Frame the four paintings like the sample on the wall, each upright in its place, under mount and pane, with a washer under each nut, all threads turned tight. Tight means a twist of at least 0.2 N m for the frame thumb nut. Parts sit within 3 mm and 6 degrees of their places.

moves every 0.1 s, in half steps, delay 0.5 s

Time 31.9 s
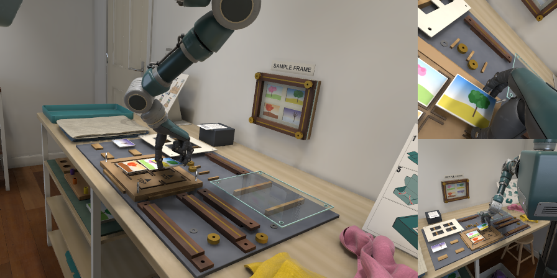C516 R482579456505600493580500560058t514510625i524584625m506583625r490543556l478542551e510472419

R497500499
R497508499502498499500t501507499m500496500
R496516497503498501500t501506499i500498500r500500501l500500501
R495514498t500505499m500497500r500499502
R496508500l501499502
Rr500499502
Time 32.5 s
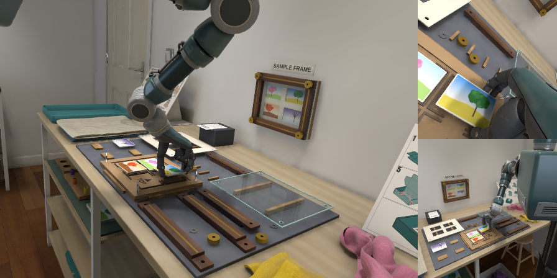C516 R483584456505600493580500560058t515510625i524584625m506583625r490543556l478542551e509475419

Rt500505500i500499500
Rr500500501l500500501
Rr500500501
Rt500504500m500498500
Rt500501500i500499500m500499500
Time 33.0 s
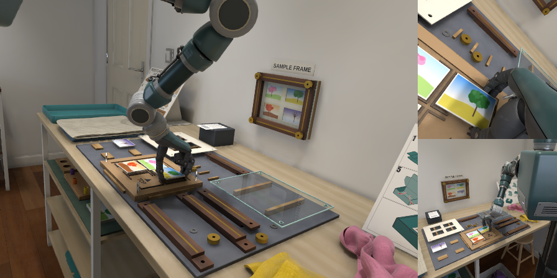C516 R482586456504600494579500561059t515510624i524584626m506583625r490542558l478541552e509477420

Rt500499500i500501500m500501500r500500499l500500499
Rt500499500i500502500m500501500
Rt500498500i500503500m500502500
Rt500497500i500503500m500503500
Rt500496500m500504500r500500501l501500501
Rt500498500r500500502l500500502
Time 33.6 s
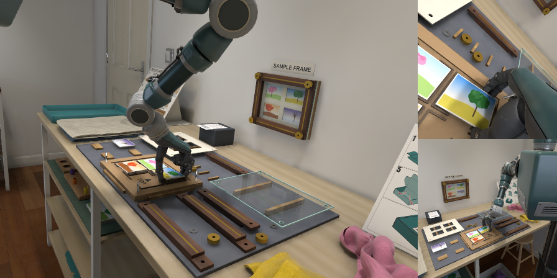C516 R482587456504600494579500561060t515509624i524584626m506584626r490542559l478541554e509477420

Rt500499500m500501500
Rr500500502l500500502
R499494498r500500502
R499478498
R495458504r500500502l500500501
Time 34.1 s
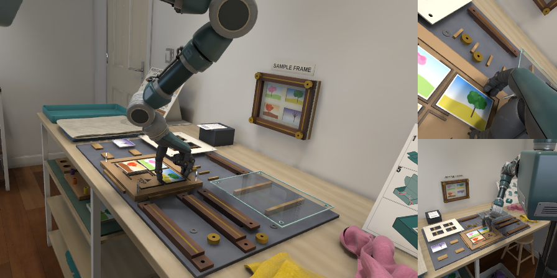C516 R482587456504600494579500561067t515505624i524588626m506588626r490542559l479541553e509477420

R481450525l500500502
R461454548r500500502
R443470571503500501500e491526533
R434488585r500499502l500499501
R430498591503500501500
R429500589501500502500
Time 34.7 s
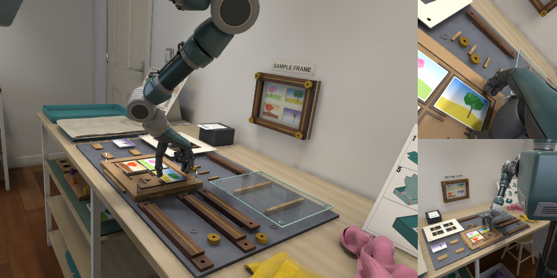C516 R482582456504600494579500561068t515505624i524588626m506588626r490542562l478541556e509474419

R431498588r500499501l501499501
R431496588504500503500
R429496589e456546565
R429498589e451540570
R431498588503500501500
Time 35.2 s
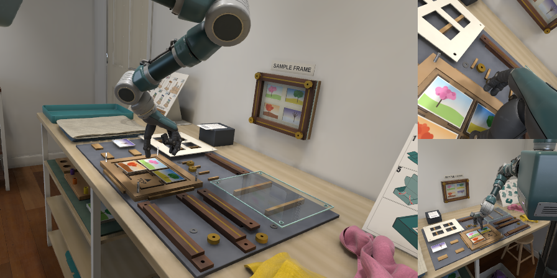C516 R469576474504600496579500561068t515505624i524588626m506588626r490541565l478540558e506482428

R431498588
R431496588504500503500
R430498586
R435504582503500501500e433520559
R440512575504500500500e435516553
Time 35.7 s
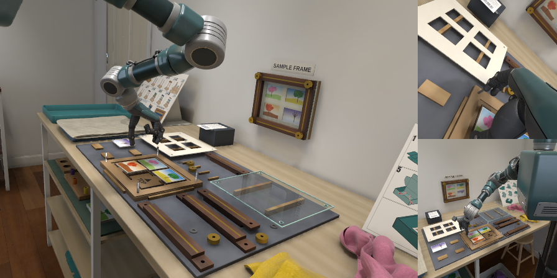C516 R452576498502600497579500561068t515505624i524588626m506588626r490540566l479539559e495495445

R461526549
R484536517
R499526498
hold
hold
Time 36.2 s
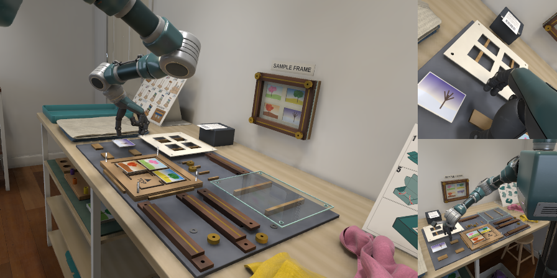C516 R435577521500600498579501561068t515505624i524588626m506588626r490540566l479539559e479504461

hold
R496518497t500498500i500503500m500503500
R498534496t500497500
R498540496
R499532498i500501500
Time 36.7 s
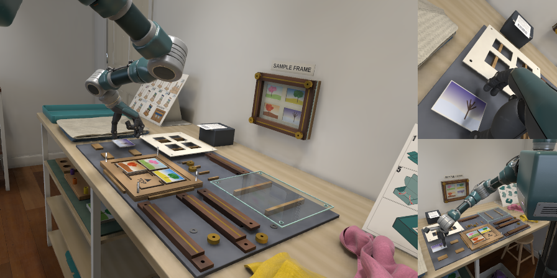C516 R430583527500600500579500561068t515505624i524588626m506588626r490540566l479539559e472507465

R499520498
hold
hold
hold
Rt500506500i500495500m500495500
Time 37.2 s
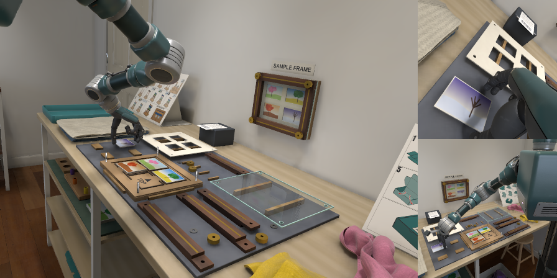C516 R430588527500600500579500561073t515503624i524591626m506591626r490540566l479539559e470509464

Rt500512500i500490500m500489500
Rt500513500i500489500m500488500
Rt500511500i500489500m500489500
Rt500503500i500501500m500500499r500500499
Rt501508500i499500500m500499499r500500497l500501498
Rt501510500l501500497
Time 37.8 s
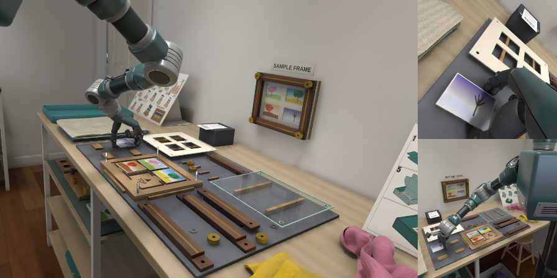C516 R430591527500600500579500561068t515505624i524588626m506588626r490540566l479539559e469510464

Ri499496499m500496499r500500497l501500497
R497488499m500495499r500500497l501500497
R497470499t500508499i500495500r500500497
R501446493r500500497l500500498e524474504
R507428481498500501500r500500497l500500498
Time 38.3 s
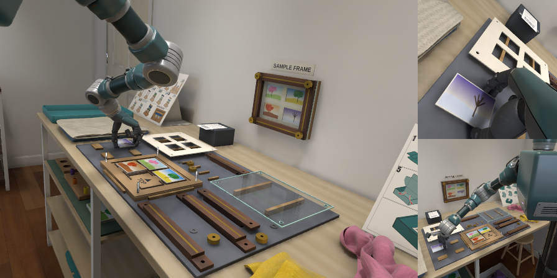C516 R430591527500600500579500561059t515510625i524584626m507584625r491540564l479539558e469510464

R518434458
R531460430497500499500r499501498l500501498
R540486408
R545498399498500496500e558482446
R544502397496500497500r500501499l500501499e557476447
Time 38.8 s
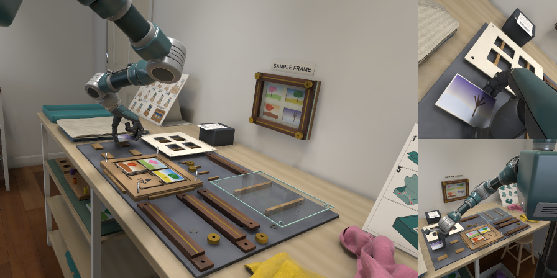C516 R430583526500600500579500561058t515510624i524584626m507584625r491540560l479539554e471508464

R545502399e553474444
R545502399497500499500e551472440
R545500399496500497500r500502499l500501499e547470440
R545500399e543466442
R545500399496502497500
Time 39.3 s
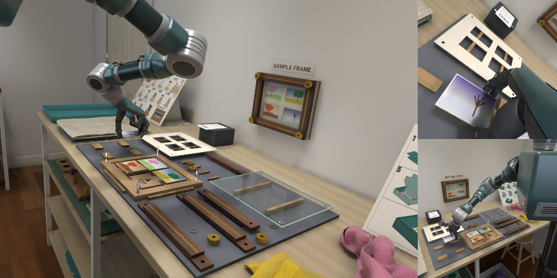C516 R440576507501600499579500561058t515510624i524584626m507583625r490540557l479540552e485502455

R545502399
R545502399496500497500
R545502399
R545500399
R542506402496500497500
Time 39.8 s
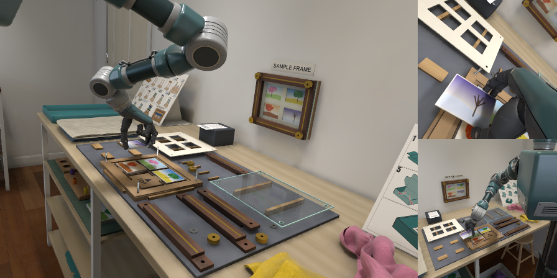C516 R451576481503600497579500561058t515510624i524584626m507583625r490543556l478542551e498495440

R538516411
R525528437
R512538470
R501534493
R497518499
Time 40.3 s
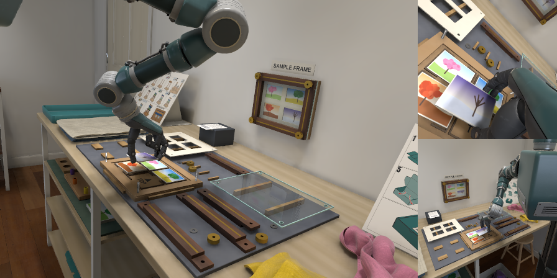C516 R463576455504600495580500561058t515510624i524584626m507583625r490543556l478542551e506484425

hold
hold
R500508500502500499500
R498516501504500500500t500507500i500497500m499496500l500500501
R496518502t500506500m499497500r500500501e497508508
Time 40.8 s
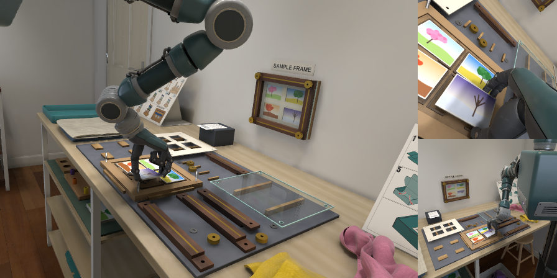C516 R468584444505600493579500561058t515510624i524584626m507583625r490543556l478542551e507483421

R495510503t500505500i500498500r500500502l501499502
Rr500499502
R497500499l501499502
Rt500505500m500498500r500499501
hold
Rr500500501
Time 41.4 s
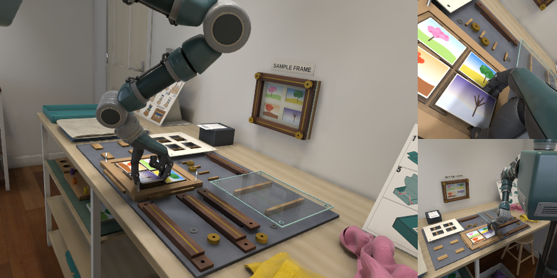C516 R468586444505600495579499561058t515510624i524584626m506584625r490543556l478542551e506485421

Rl500500501
R497502499
hold
Ri500498500r500500501
hold
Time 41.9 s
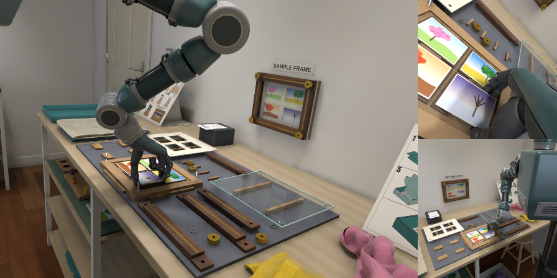C516 R468587445505600495579499561059t515510624i524584626m506584626r490541559l479541553e506486422

hold
Rt500502500i500499500m500499500
Rt500501500i500501500m500499500r500500499
Rt500499500m500501500
Rt500498500i500502500m500502500
Rt500497500i500503500m500503500
Rt500496500i500504500m500503500
Rt500495500i500504500
Rt500494500
Rt500493500m500503500
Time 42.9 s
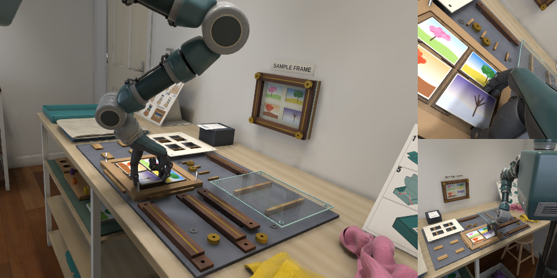C516 R468587445505600495579499561060t515510624i524585625m506585626r490542560l479541554e506486422

hold
Rt500492499m500504500
Rt500491499i500503500
Rt500490499
R497500499m500503500
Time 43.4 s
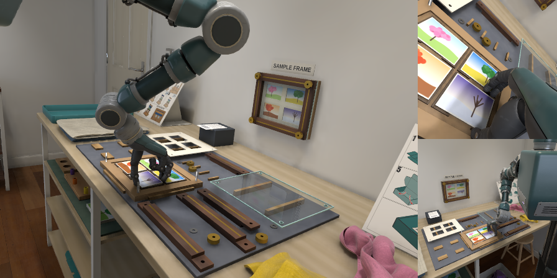C516 R468587445505600495579499561062t515509625i524587626m506586626r490542560l479541554e506486422

R496486497t501490500m500501500
R496466497t501489500i500504500m500500501
R497452508501510502500t500496500i500504500m500499500
R493452528503530501500t500504500i501500500r500500501l500500501
R490464545504548500500t500506500i500498500m500499500r500499503l500499502
R485484556505560502500m500499500r500498503l501498503
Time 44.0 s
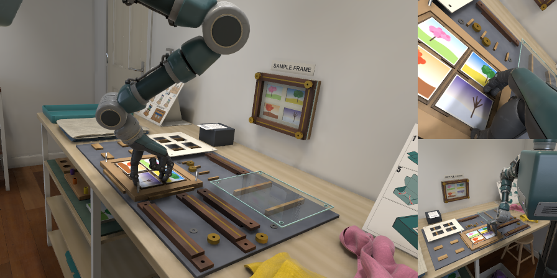C516 R468587445505600495579499561065t515508624i524587626m506590625r490542560l479541554e506486422

R486498560504564503500r500498503l501498503
R484502561504566503500r500500502e477538544
R485500553505560502500r500500502e478532542
R487500544504550500500l500501501
R491500528503532501500r499500502
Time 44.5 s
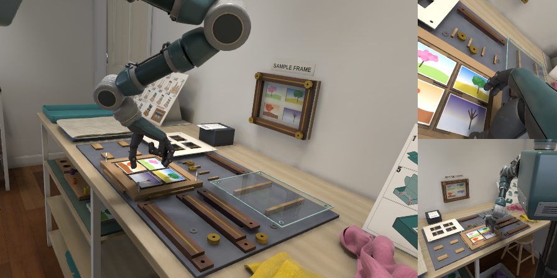C516 R466577451503600497592499540070t515504624i524589626m506589626r491541562l478540556e507483423

R494500512501514502500
Rl500500501
R498498496500500500500
hold
R499500498m500499500
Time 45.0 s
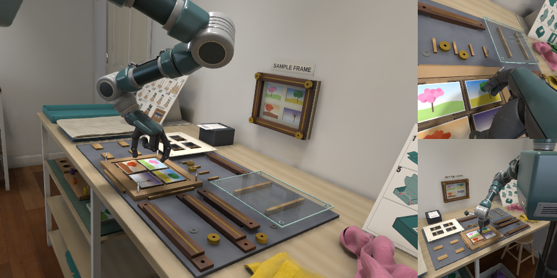C516 R463577465500600500599500490069t515505624i524589626m506588626r491540565l479539559e501493433

Rt500496500i498505500m500487496
Rt500490500i495511500m499465480
Rt500486499i494515498m500460462
Rt500487499i494511498m501472459
hold
hold
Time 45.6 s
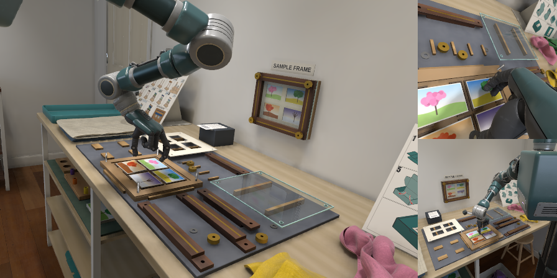C516 R463577466500600500599500487069t515505624i524589626m506588626r490540566l479539560e500494434

Rm500499494
Rm500500496
Rt505503501i500502499m500500498
Rt533524502i502510496m499500514r500500505l500500501
Rt556554489i506525486m497529545r499510535l500500514
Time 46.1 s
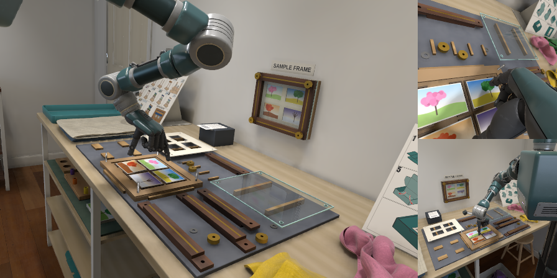C516 R463577466500600500599500487071t515488623i516606624m506544581r490540566l479539560e500494434

Rt552580469i509534476m497582543r495552553l493522540
Rt515587454i509529476m499601512r493596529l481564536
Rt486564462m501575485r494587499l479576512
Ri503506493l487558486
Rt489509496i499496504m500507495r500512491l496523486
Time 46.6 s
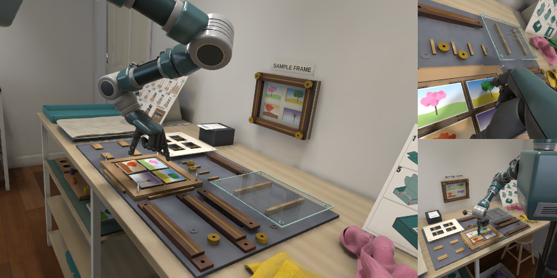C516 R463577466500600500599500487066t526493625i516607623m506542579r490540567l479539560e500494434

Rt496494506i493475521m499480512r501494504l501506495
Rt493480512i490445530m499432515r502455517l503480512
Rt482467511i493420521m501404482r505414496l512439510
Rt471458500i497435508m503424454r506417459l517424481
Rt471464492m502466454r506452451l513446462
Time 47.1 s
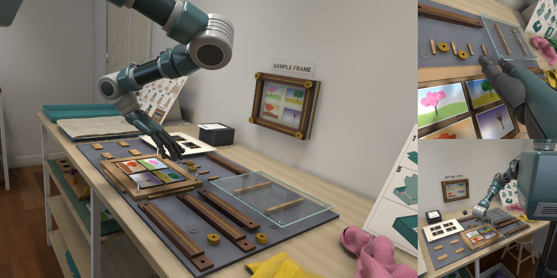C516 R463577466500600500599500487032t563599577i527644597m504647608r483636606l459613594e500494434

Rt482476494l509481463
Rt491489499
Rt496496498i501494498r500500494l501501493
R496498497500492500500
R492498497500480500500r500501496
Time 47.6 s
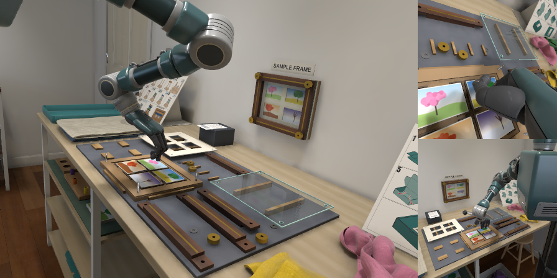C516 R463578466500600500599500487000t541569588i516564628m505550597r488551601l469557598e500494434

R488500497502464499500i500497499
R482500495502450499500i500497499
R480500494501442497500
R480498494499440498500i500499500
R478500495500440500500
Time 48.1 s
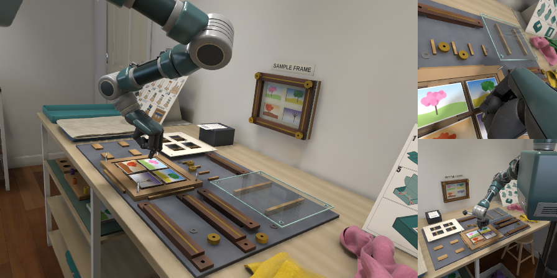C516 R463577466499600500599501489000t521545581i517549625m506543575r490540567l477539560e500494434

R480502496500440500500i500502501
R482512495502452499500e507486492
R490526498502472499500
R496528500
R499518498
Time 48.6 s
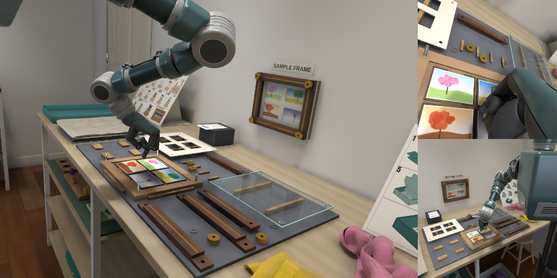C516 R459577465500600500595500531000t521545580i518546624m506543575r490540566l478539560e502492432

hold
hold
R496498497
R503500501
R511502508
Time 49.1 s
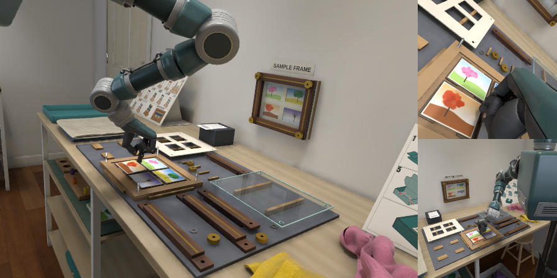C516 R456582465501600500579500561000t521545580i518548625m506543575r490540566l478539560e503491430

R521506517
R527510520501500502500
R526512517
R515514508
R503512501
hold
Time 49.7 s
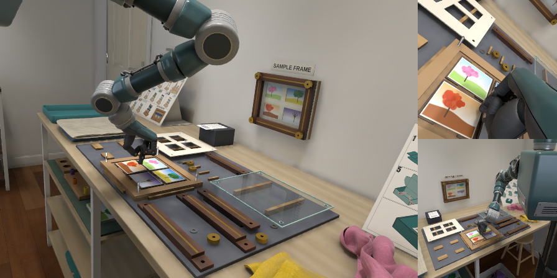C516 R457583466500600500579500561000t521545580i518548625m506543575r490540566l478539560e503491430

hold
hold
R497502499
R497504499
R496506497
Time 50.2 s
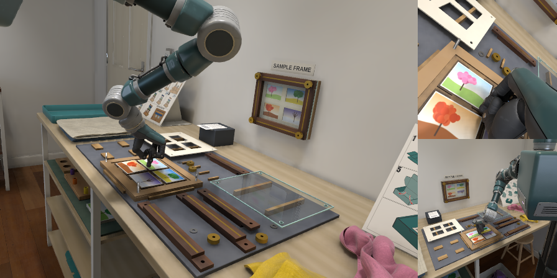C516 R462586469500600500579500561000t521545580i518548625m506543575r490540566l478539560e503489430

R495502494
R499498498
R500500500
hold
hold
hold
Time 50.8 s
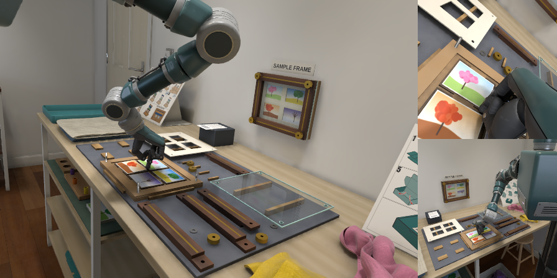C516 R462587469500600500579500561000t521545580i518548625m506543575r490540566l478539560e503490430

Ri499500500
hold
R499494498
R499484498
R489478492
R474480482
R466486476
R470490479
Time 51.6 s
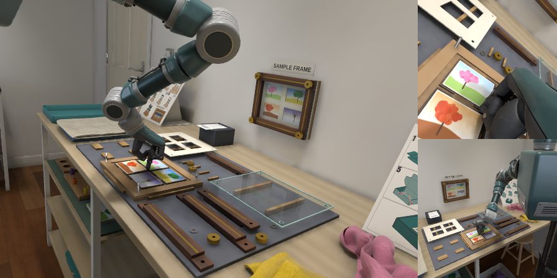C516 R462587469500600500579500561000t521545580i517548625m506543575r490540566l478539560e503490430

R482494484
hold
hold
hold
R508502507
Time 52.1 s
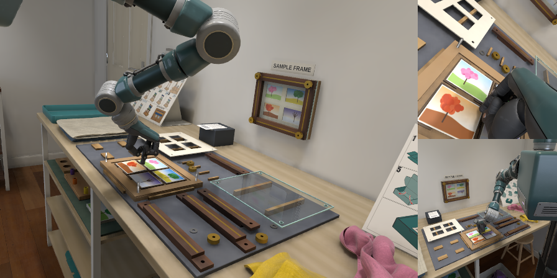C516 R458583466499600500579500561000t521545580i517548625m506543575r490540566l478539560e503490429

R518504514
R526508521
R528510522
R520514515
R507514506
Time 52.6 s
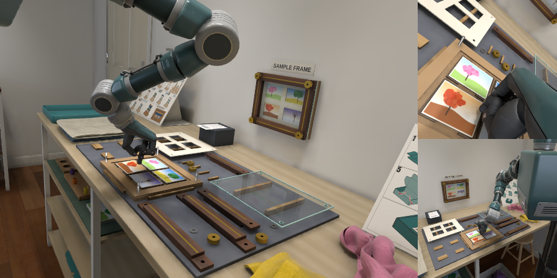C516 R456582465499600500579500561000t521545580i517548625m506543575r490540566l478539560e503491430

R499510498
R496504497499500498500
hold
R497498499500500500500
hold
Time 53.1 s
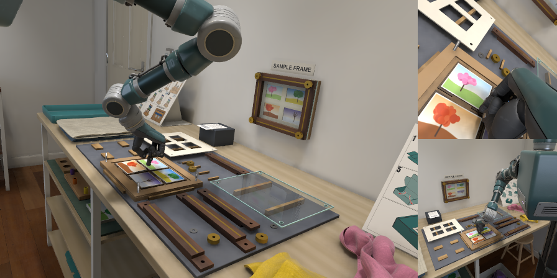C516 R462585470500600500579500561000t521545580i517548625m506543575r490540566l478539560e504489429

hold
hold
R496504497
R496506497
R495504494
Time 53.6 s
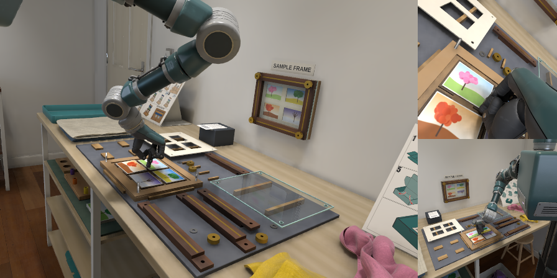C516 R462586470500600500579500561000t521545580i517548625m506543575r490540566l478539560e503490429

R493500494
R490500494
R490500494
hold
hold
hold
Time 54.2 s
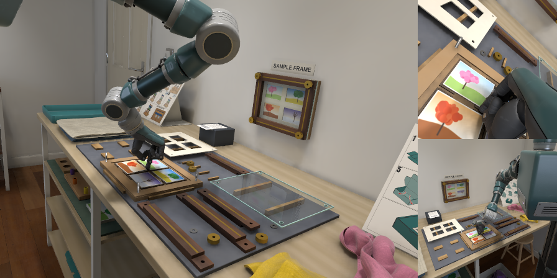C516 R462587469500600500579500561000t521545580i517548625m506543575r490540566l478539560e503491429

R496484495
R489472492
R479472483
R472482478
R479492483
hold
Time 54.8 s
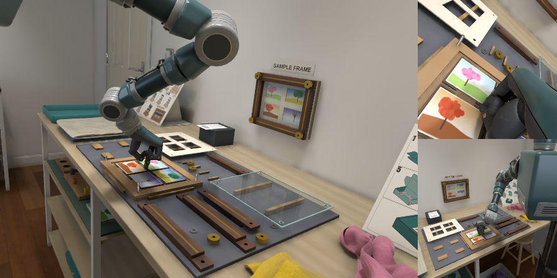C516 R461587468500600500579500561000t521545580i517548625m506543575r490540566l478539560e503491430

hold
R499482498500502500500
R501466497500510500500
R506468499500528500500e502488508
R513486500500548500500
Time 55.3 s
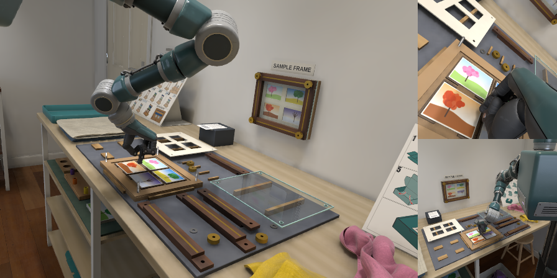C516 R456582465500600500579500561000t521545580i517548625m506543575r490540566l478539560e503492429

R517496503500558500500
R519500502499562498500
R516498501500560500500
R516498501500558500500
R513498500500550500500
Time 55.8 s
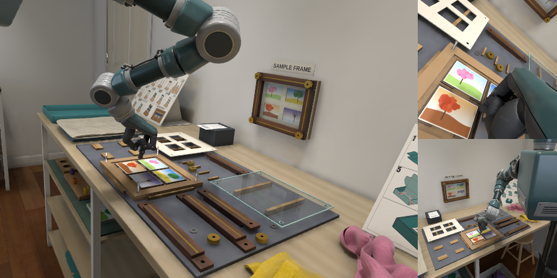C516 R457578465500600500584500554000t521545580i517548625m506543575r490540566l478539560e503490429

R511500499498538501500
R505500497500520500500
hold
hold
hold
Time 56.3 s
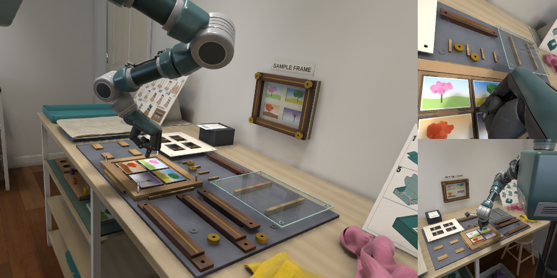C516 R462577466500600500600500504000t521545580i517548625m506543575r490540566l478539560e501493432

Rt500500502i500503501
Rt499498518i498517504
Rt497481538i498537504
Rt495458540i498548499l501500500
Rt495448523i500540495
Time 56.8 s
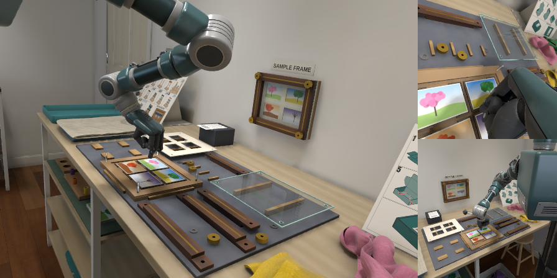C516 R464577466500600500599500486000t521545580i517548625m506543575r490540566l478539560e500494433

Rt497463506
Rt499482498
Rt500493498
Rt500497499
hold
hold
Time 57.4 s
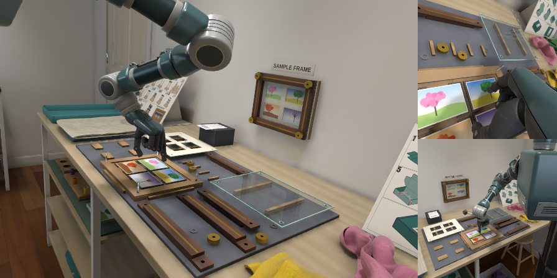C516 R464577466500600500599500487048t516507625i515597626m506543575r490540566l478539560e500494433

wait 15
R499498503t500503501i500498501e501494506
R500498520t500511502i500487502e498494514
R505500544t500515501i500482498
R508500574t500513498i500486496
R513500598t500509494i500490489
R515498610t500510487i501489485
